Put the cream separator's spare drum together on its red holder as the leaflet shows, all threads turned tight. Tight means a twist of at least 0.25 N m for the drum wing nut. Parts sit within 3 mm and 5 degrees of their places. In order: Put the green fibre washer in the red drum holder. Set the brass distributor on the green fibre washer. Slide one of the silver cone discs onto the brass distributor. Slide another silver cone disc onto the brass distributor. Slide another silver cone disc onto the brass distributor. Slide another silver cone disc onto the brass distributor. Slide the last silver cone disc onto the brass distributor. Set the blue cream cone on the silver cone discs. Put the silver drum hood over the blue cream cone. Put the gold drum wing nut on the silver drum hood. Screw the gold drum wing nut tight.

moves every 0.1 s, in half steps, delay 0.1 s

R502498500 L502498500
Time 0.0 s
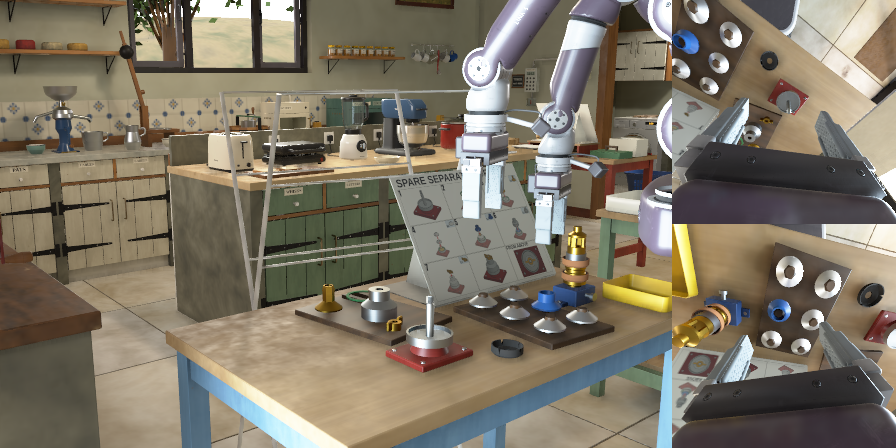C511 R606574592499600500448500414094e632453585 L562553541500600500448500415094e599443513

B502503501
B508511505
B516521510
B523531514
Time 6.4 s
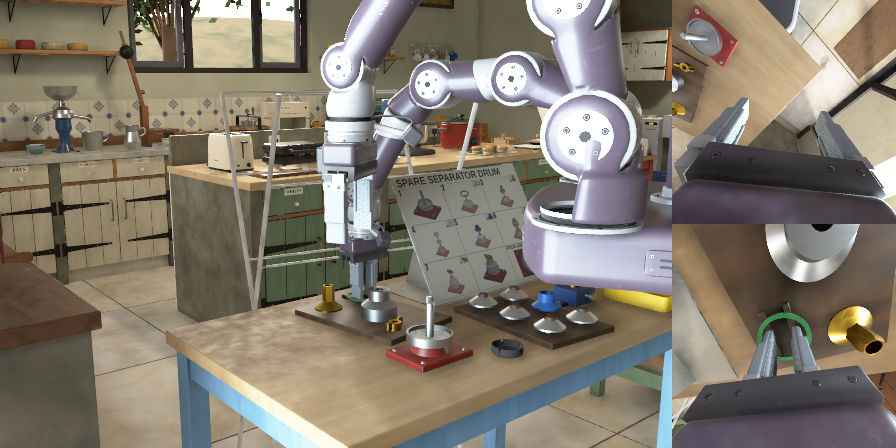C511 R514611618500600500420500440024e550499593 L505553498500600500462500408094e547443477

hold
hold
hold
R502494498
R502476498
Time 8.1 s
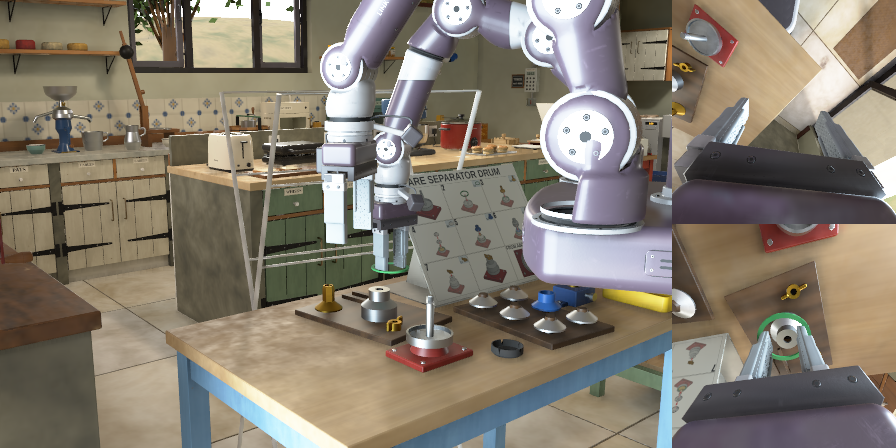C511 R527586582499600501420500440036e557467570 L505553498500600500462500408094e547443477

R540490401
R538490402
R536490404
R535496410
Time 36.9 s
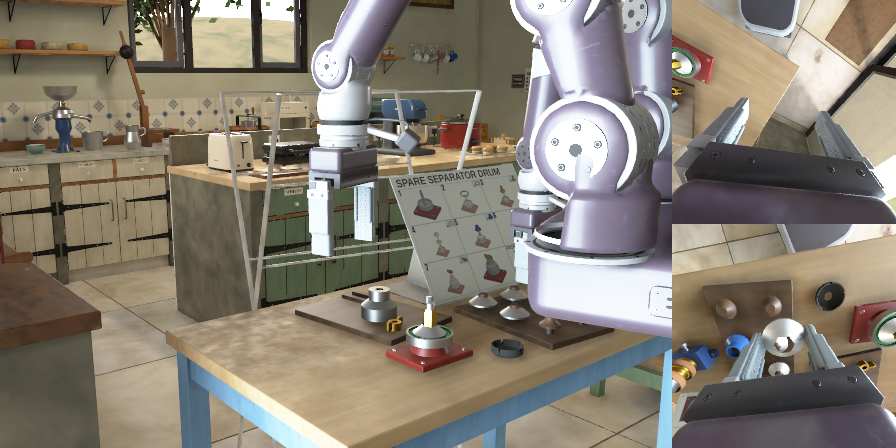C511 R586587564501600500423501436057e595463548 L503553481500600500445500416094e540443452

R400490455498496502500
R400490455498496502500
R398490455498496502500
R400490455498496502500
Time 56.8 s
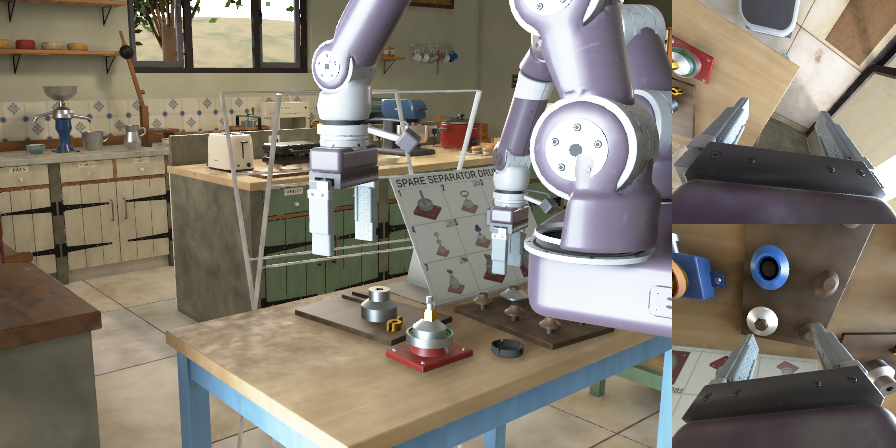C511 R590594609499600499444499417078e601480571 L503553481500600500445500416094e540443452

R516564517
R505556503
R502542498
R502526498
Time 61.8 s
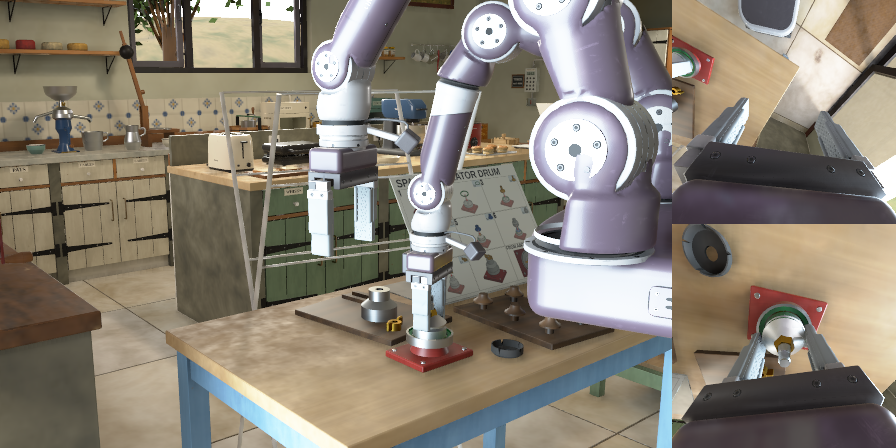C511 R540602545500600500450500413057e563480535 L503553481500600500445500416094e540443452

hold
hold
hold
hold
hold
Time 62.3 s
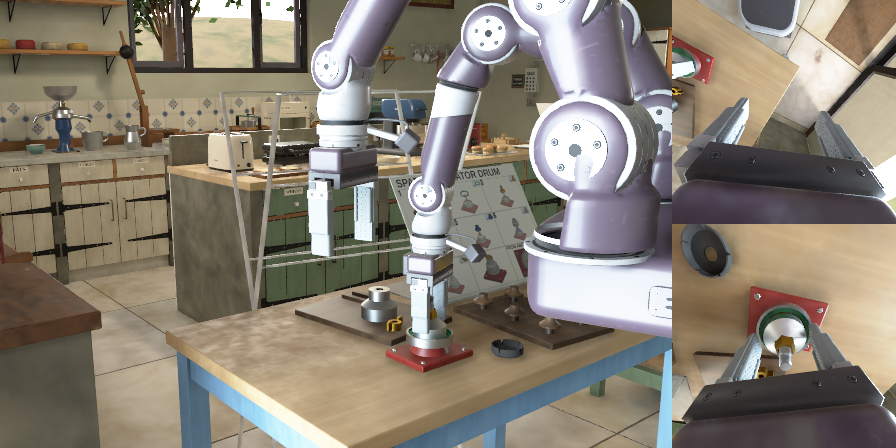C511 R540602545500600500450500413068e563480535 L503553481500600500445500416094e540443452

R500476498
R502452500
R504430501
R511418506500502500486
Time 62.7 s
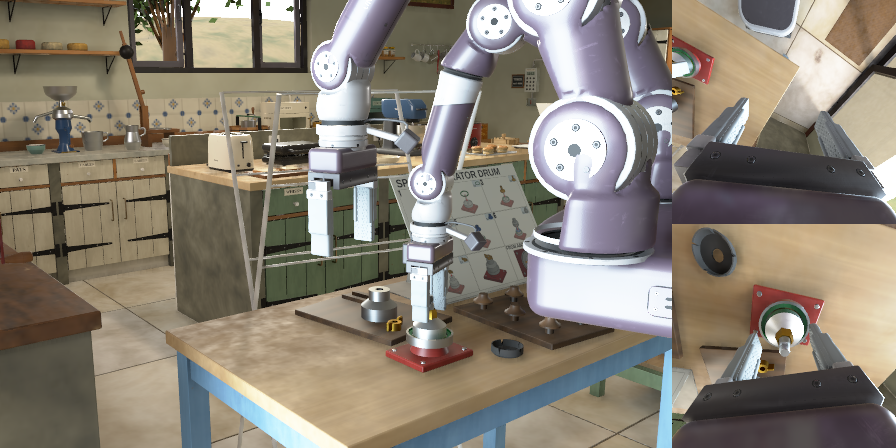C511 R540593546500600500450500413068e567473533 L503553481500600500445500416094e540443452

R537440527500506500500
R564472549500510500500
R577496561500512500500
R581508562500514498500
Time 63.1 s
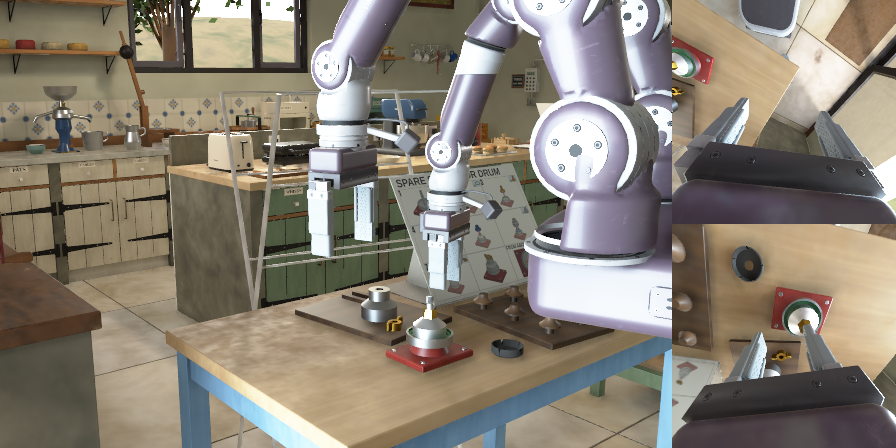C511 R552585555499600500445499417054e577465538 L503553480500600500445500416094e540443452

R583510561500514498500
R583510561502514500500
R583510561502516500500
R583510561502516498500
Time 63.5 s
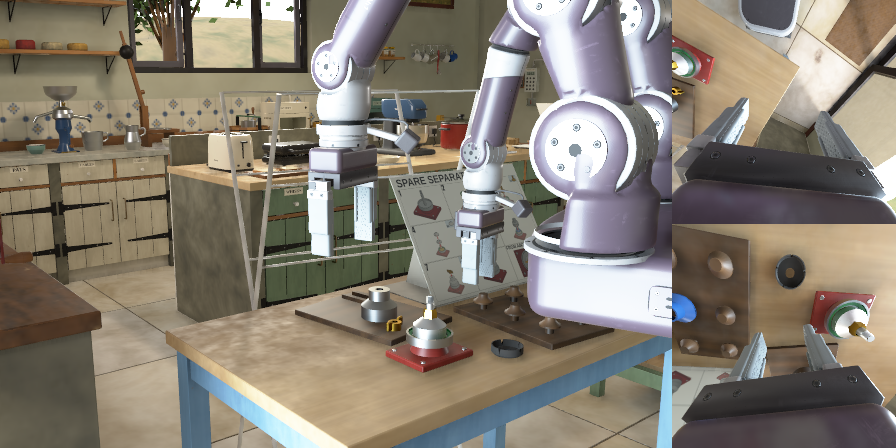C511 R569588568499600499436499423054e587466548 L503553481500600500445500416094e540443452

R583510561502514498500
R584512563502514500500
R584512563502514500500
R583510561502514498500
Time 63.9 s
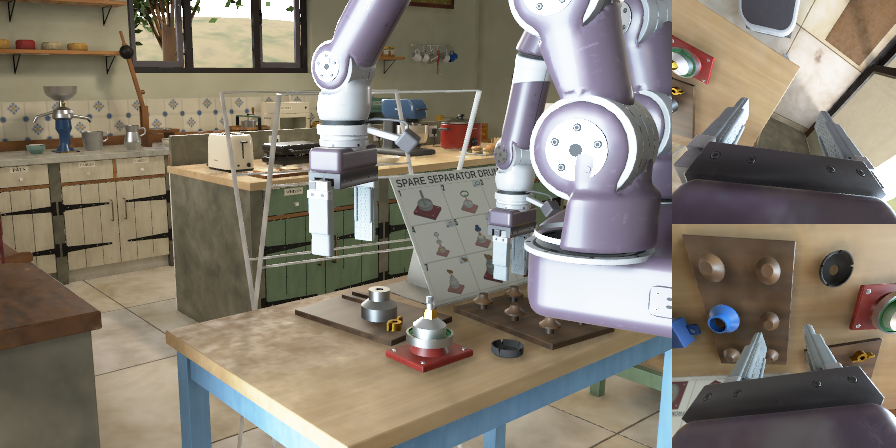C511 R585590580499600499429499430054e595468556 L503553481500600500445500416094e540443452

R583510561502514498500
R579514560502514498500
R564532547502512498500
R544550531502508500500
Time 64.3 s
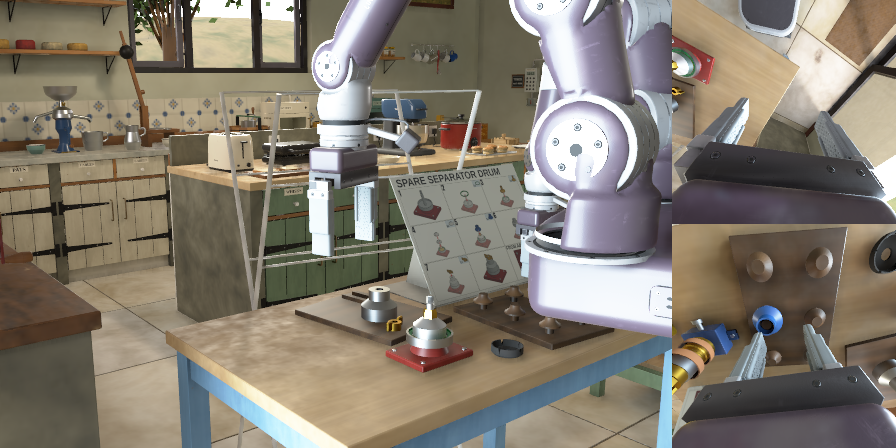C511 R604595594499600499421499438054e609474567 L503553481500600500445500416094e540443452

R524554515e513552522 Le500498500
R509548504e500544516
R502536498e497530515
R501524496e498520509
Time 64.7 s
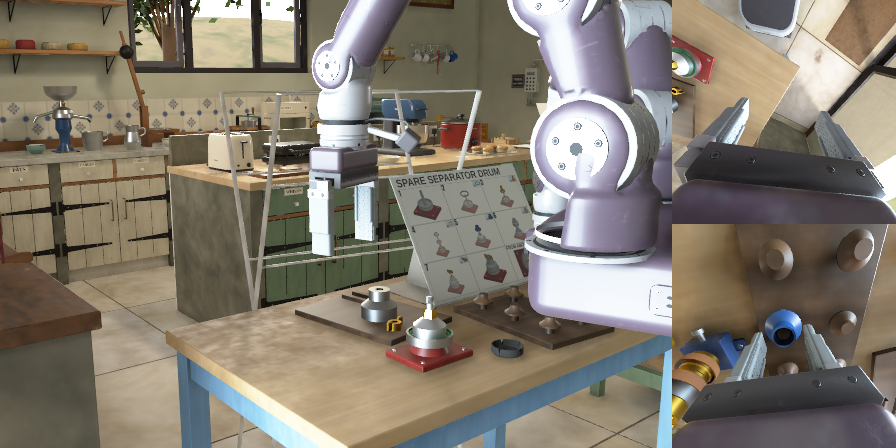C511 R607605596499600499421499439054e610482570 L503553481500600500445500416094e539443452

Re498510502
R502500498
hold
hold
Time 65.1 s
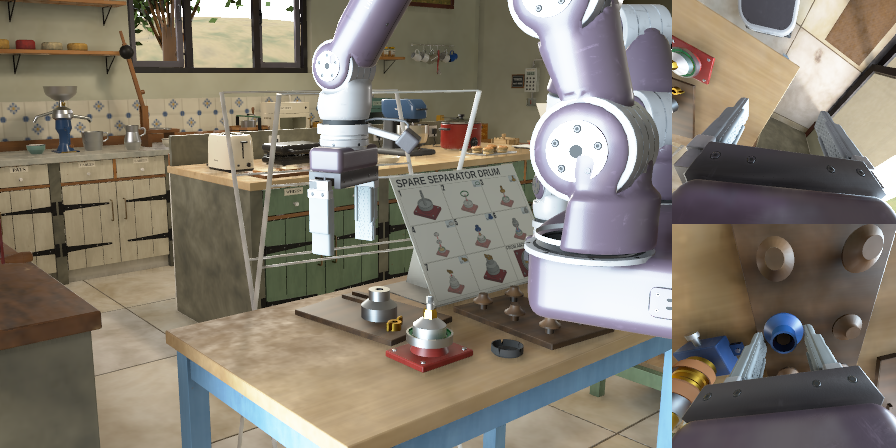C511 R607607596499600500421499439054e610485572 L503553481500600500445500416094e540443452

R500498498500500500471
hold
hold
hold
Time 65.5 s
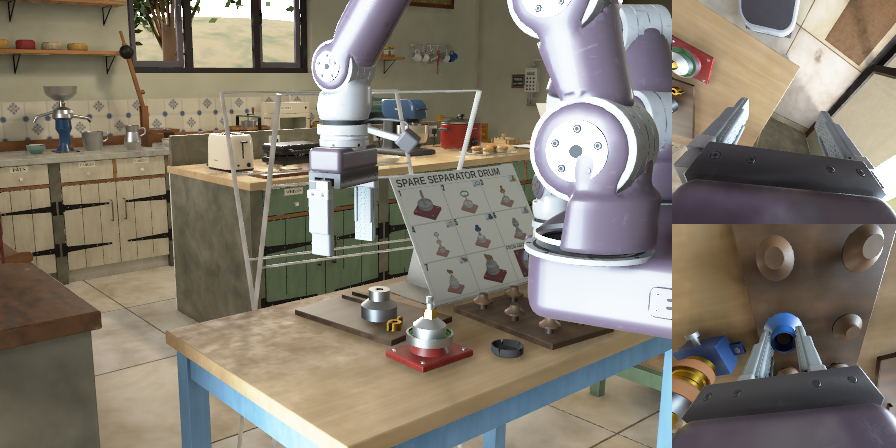C511 R606607596499600500421499439032e610485572 L503553481500600500445500416094e540443452

R501496496
R501476496
R499450496500500500490
R490426490
R477414480
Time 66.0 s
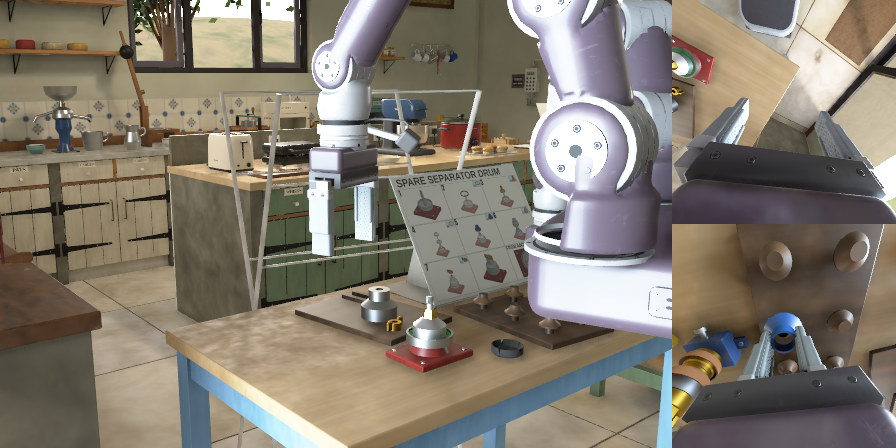C511 R606600596499600500421499439032e610480570 L503553481500600500445500416094e540443452

R455424465
R435444449
R423466437
R417482432500500500500
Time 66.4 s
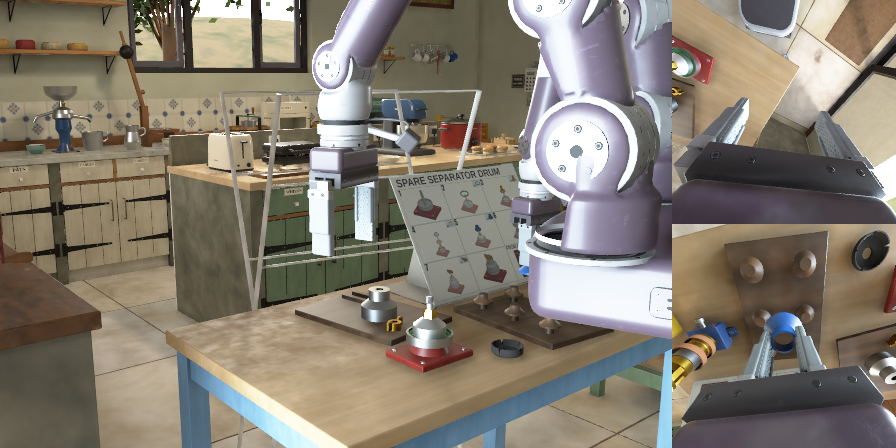C511 R593585586500600501421500439032e602465556 L503553481500600500445500416094e540443452

R417488432
R417490432
R415490431
R415490431
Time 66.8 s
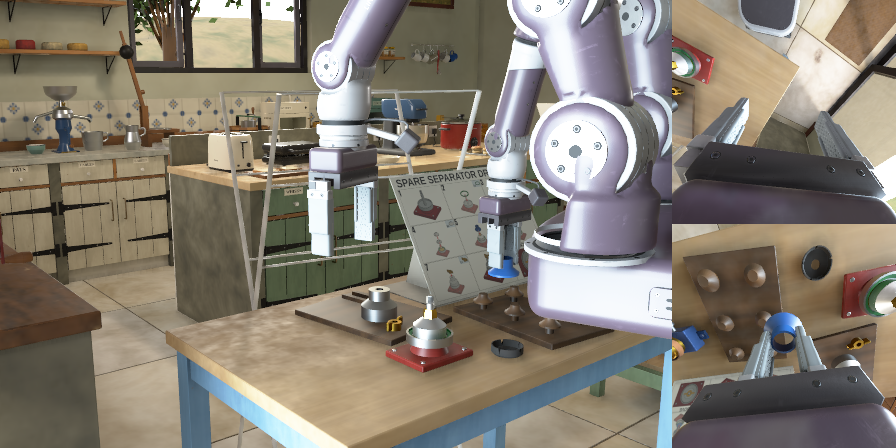C511 R576583573500600501421501439032e594463550 L503553481500600500445500416094e540443452

R415490433
R415490433
R415490431
R415490433
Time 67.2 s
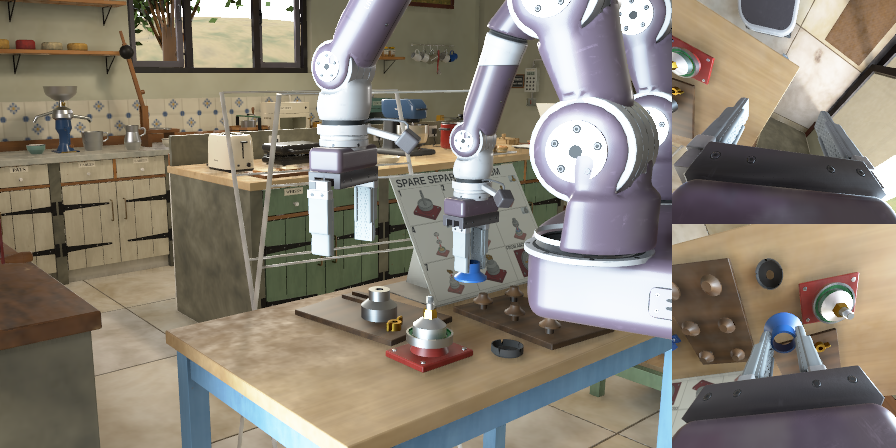C511 R555581557500600501420501439032e581462537 L503553481500600500445500416094e540443452

R421492438
R430496444498500500500
R453508463
R477520480
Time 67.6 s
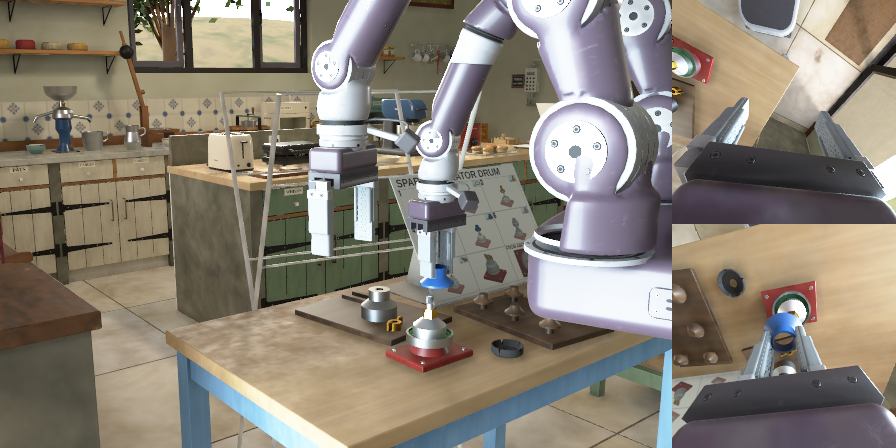C511 R541581546500600501421501439032e573464531 L503553480500600500445500416094e540443452

R494516493
hold
hold
hold
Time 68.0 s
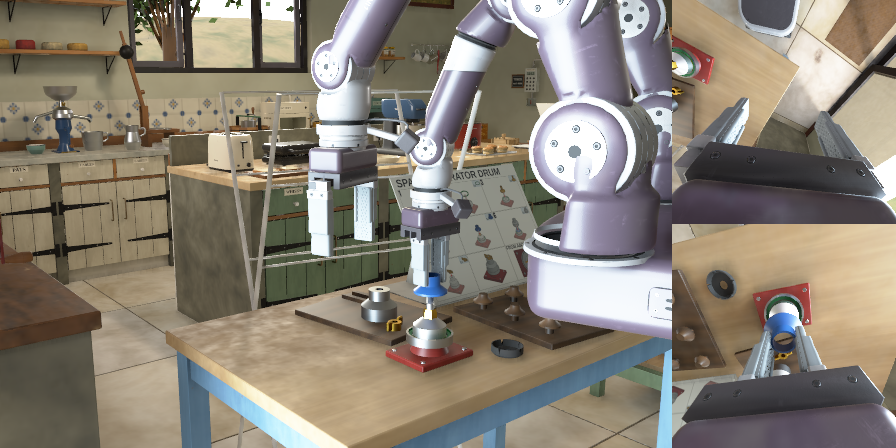C511 R540583546500600500421500439032e572465531 L503553481500600500445500416094e540443452

R500516498
R500532498
R500540500
R500540500
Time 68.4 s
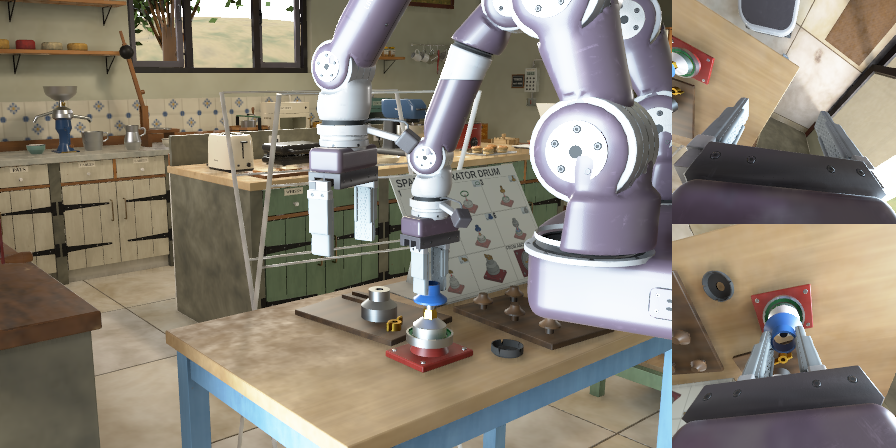C511 R540588545500600500421500439032e570468532 L503553481500600500445500416094e540443452

R502538500
R504534499
R502524500
R502514500
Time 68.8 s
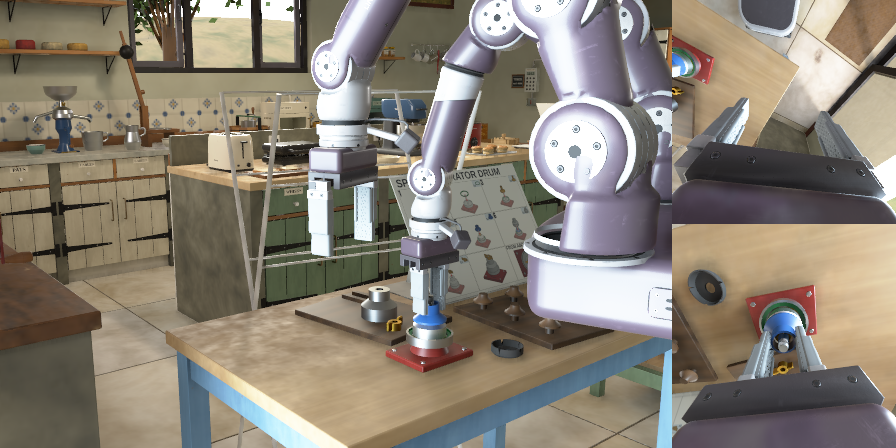C511 R540597545500600500421500439032e565476534 L503553481500600500445500416094e540443452

R502508500
R502502500500500500517
hold
hold
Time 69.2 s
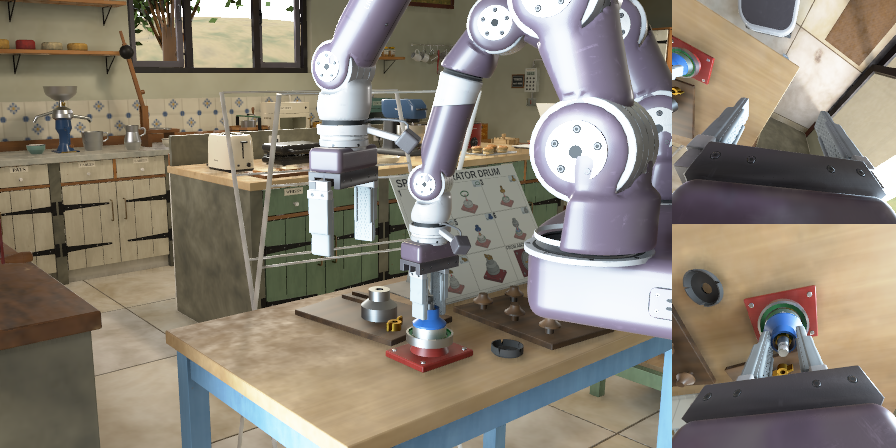C511 R540598545500600500421500439049e565477534 L503553480500600500445500416094e540443452

hold
R502498498
hold
hold
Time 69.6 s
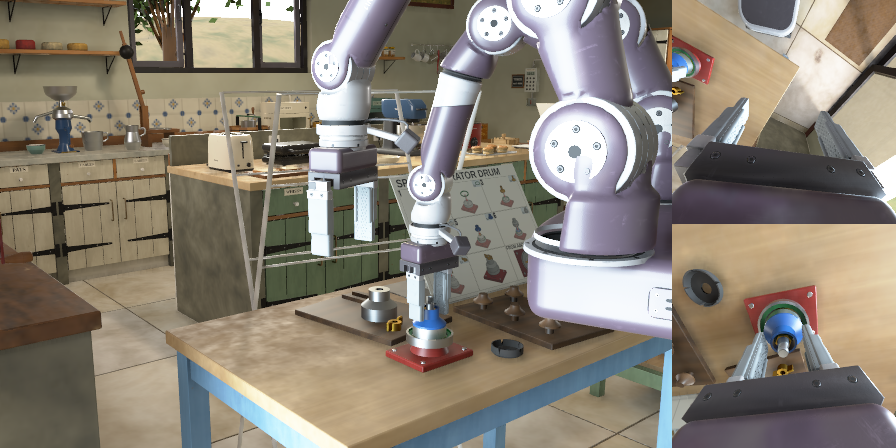C511 R540598545500600500421500439049e565477534 L503553481500600500445500416094e540443452

hold
hold
hold
R502500502
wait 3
R502476498
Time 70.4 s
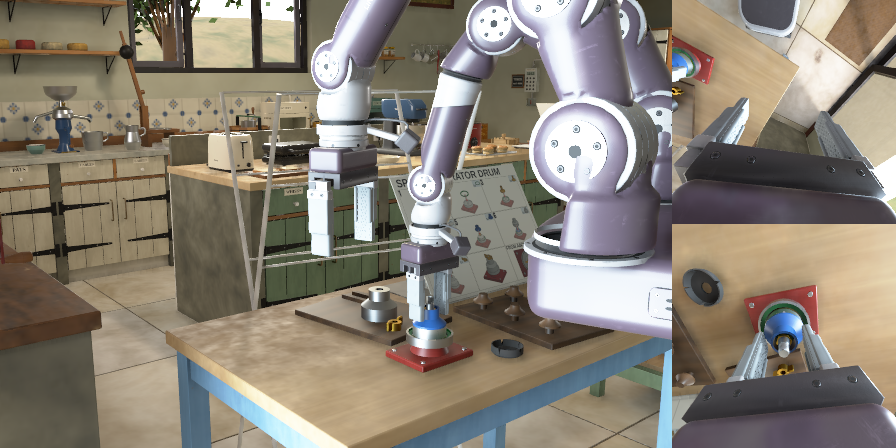C511 R540598546500600500421500439049e565477534 L503553481500600500445500416094e540443452

R500452502
R494438518
R488438538500500500515
R475464565
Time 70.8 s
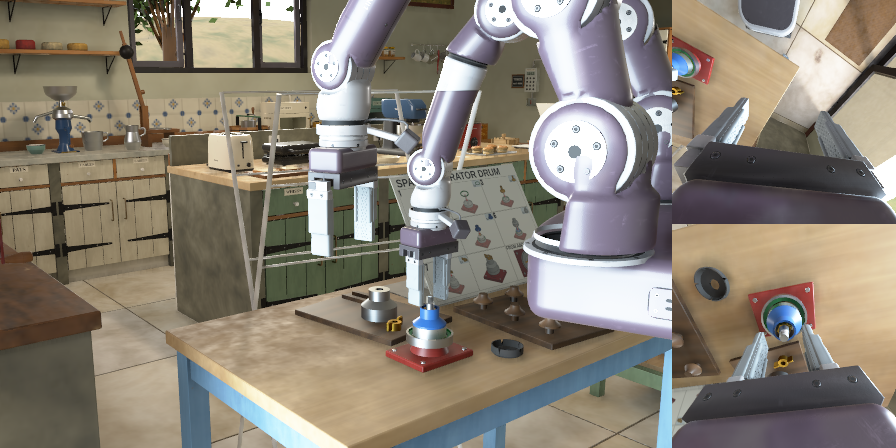C511 R539588548500600500421500439055e569469534 L503553480500600500445500416094e540443452

R466494587
R464508598
R462510598
R464510596
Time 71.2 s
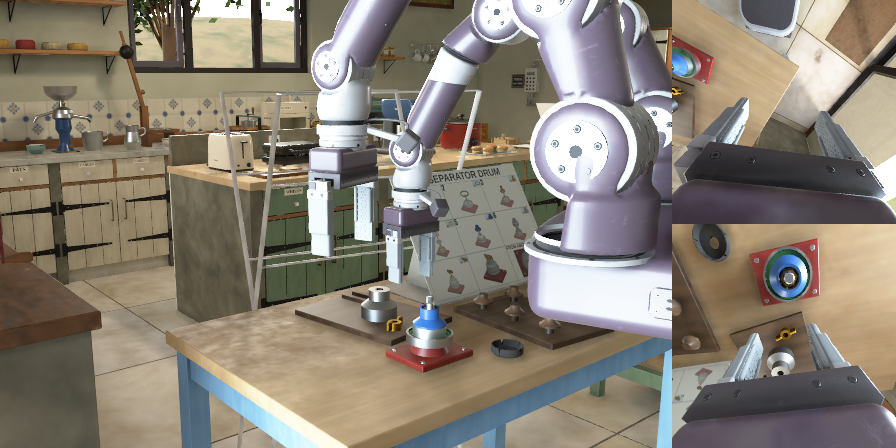C511 R531586568500600500420500439064e567476545 L503553481500600500445500416094e540443452

R465510594
R470516587
R473524574
R483530545
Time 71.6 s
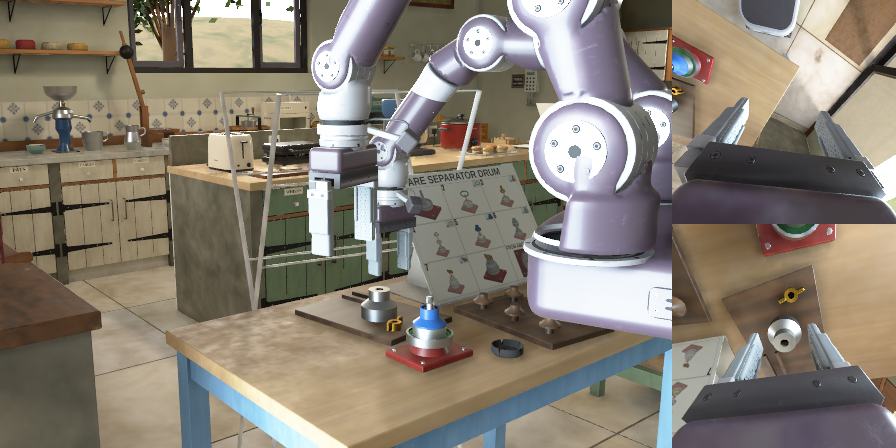C511 R524589587500600500420500439064e564488555 L503553481500600500445500416094e540443452

R494530518
hold
R502504498
R502500498500500502500
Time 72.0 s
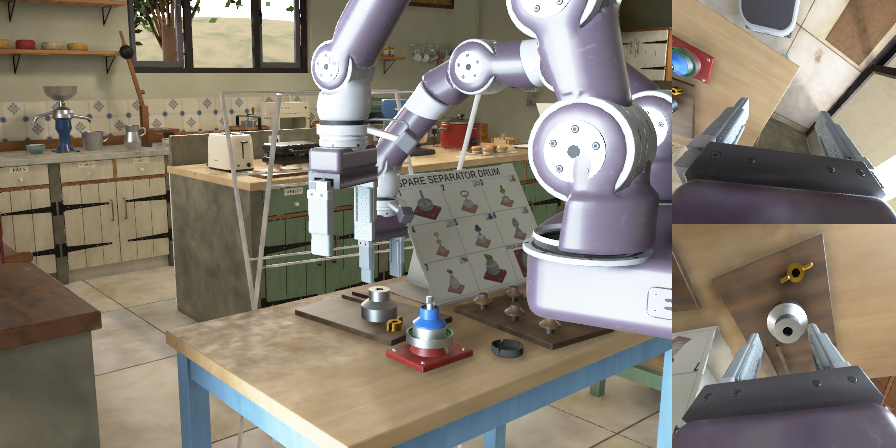C511 R522594592500600500420500439064e563492557 L503553481500600500445500416094e540443452

hold
hold
R495514497
R491530496
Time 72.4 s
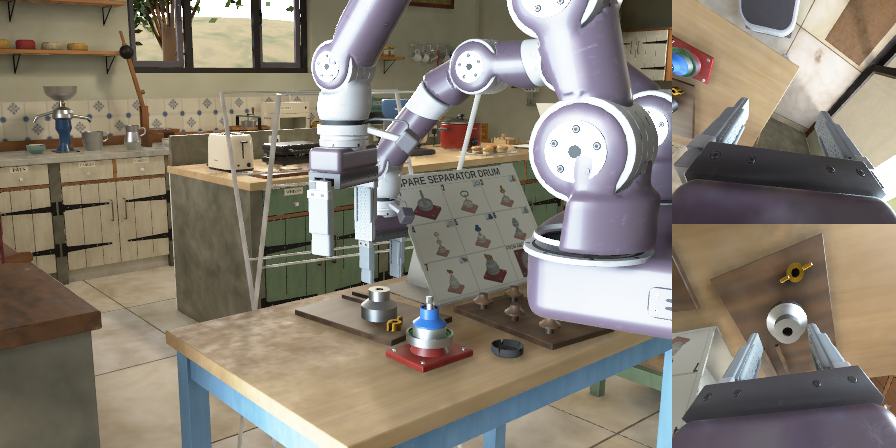C511 R522594592499600500420500439064e563492557 L503553481500600500445500416094e540443452

R495534497
R500530498
R502522500
R502514500
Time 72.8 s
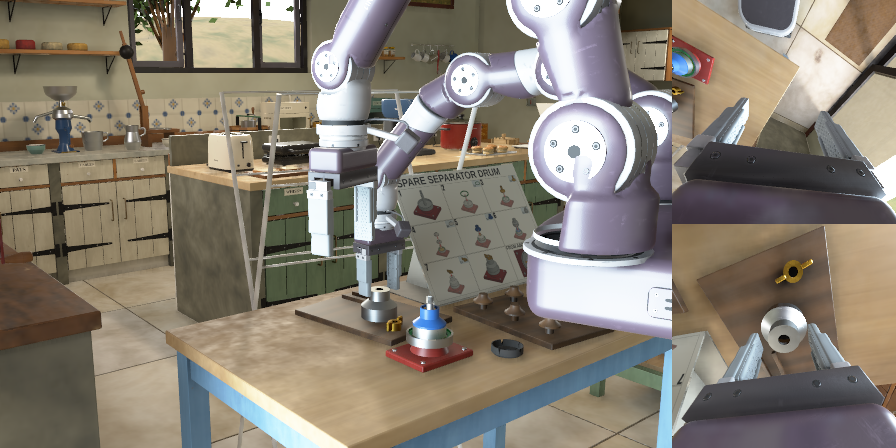C511 R521601591500600500420500439064e561498558 L503553481500600500445500416094e540443452

R502508498
hold
hold
hold
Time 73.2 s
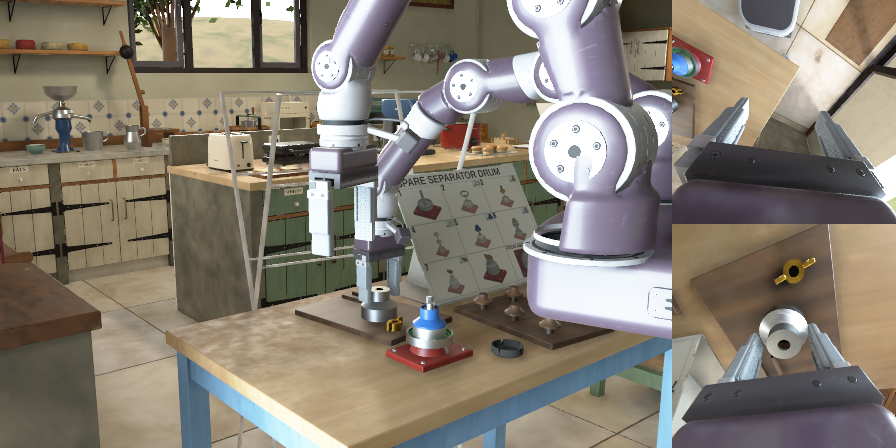C511 R521604591500600500420500439064e561500558 L503553481500600500445500416094e540443452

R502496500500500500471
hold
hold
hold
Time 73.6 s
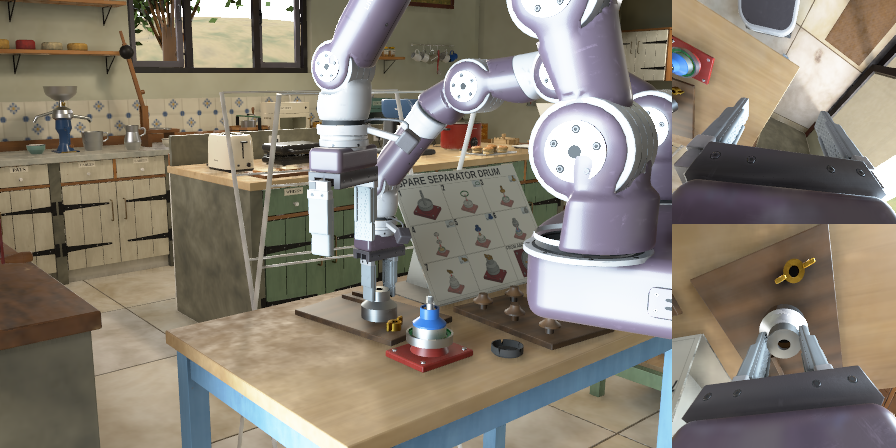C511 R521603592500600500420500439041e561500558 L503553481500600500445500416094e540443452

R502486498
R502462498
R503434495500500500490
R505410487
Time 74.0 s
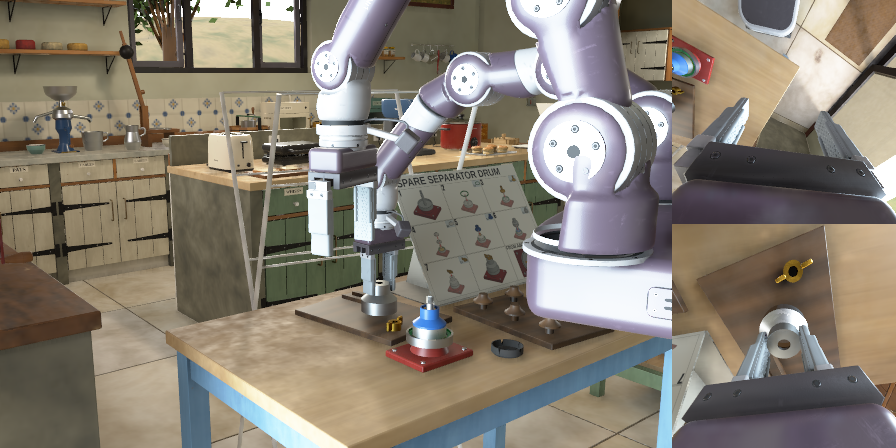C511 R521598591499600500420500439042e561497558 L503553481500600500445500416094e540443452

R513406466
R526418441
R536440420
R540462405
